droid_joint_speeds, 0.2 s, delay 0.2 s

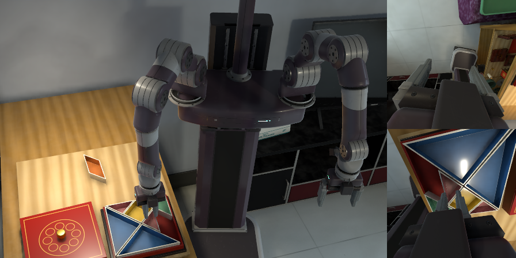R joints 25 44 47 93 -1 -4 -39, 323 -309 86, 1 0 -100, 27 -96 0, 22. L joints 14 27 26 102 0 26 -14, 417 277 260, 0 0 -100, 0 -100 0, 94. Torso joints 879. Base. Camera 1481 -241 1485, -75 4 -66, 2 100 4

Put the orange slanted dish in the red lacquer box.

[0.86, 0.13, -0.21, 0.05, -0.57, 0.03, -0.33, 0.76, 0.00, -0.04, 0.08, -0.06, 0.00, 0.01, -0.01, 0.00, 0.001, 0.000, 0.000, 0.00]
